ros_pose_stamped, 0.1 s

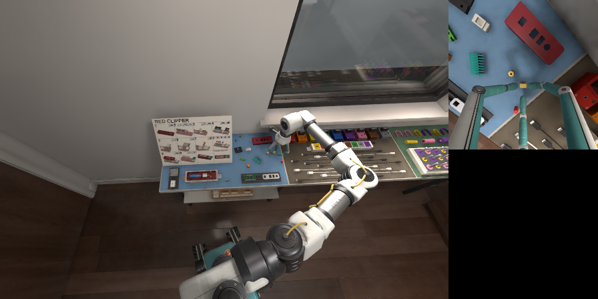R 478 -532 28, 0 0 -100, -7 -100 0, 27, tips 0 -20 199, 17 10 200, -17 9 199. Base. Head -22 60. Camera 100 -37 1010, 46 -18 -87, -38 -92 -1
pose: {position: {x: 0.4779, y: -0.5318, z: 0.0283}, orientation: {x: 0.999, y: -0.033, z: -0.001, w: 0.000}}
gripper: {position: 0.0271}
thumb: {thumb_x: 0.0000, thumb_y: -0.0199, thumb_z: 0.1993}
index: {index_x: 0.0175, index_y: 0.0102, index_z: 0.1997}
middle: {middle_x: -0.0173, middle_y: 0.0095, middle_z: 0.1992}
base: {forward: 0.0000, left: 0.0000, turn_left: 0.000}
head: {pan: -0.392, tilt: 1.049}

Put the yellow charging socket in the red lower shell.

pose: {position: {x: 0.4783, y: -0.5316, z: 0.0197}, orientation: {x: 0.999, y: -0.033, z: 0.000, w: 0.000}}
gripper: {position: 0.0273}
index: {index_x: 0.0179, index_y: 0.0102, index_z: 0.1994}
middle: {middle_x: -0.0174, middle_y: 0.0095, middle_z: 0.1991}
base: {forward: 0.0001, left: 0.0000, turn_left: 0.000}
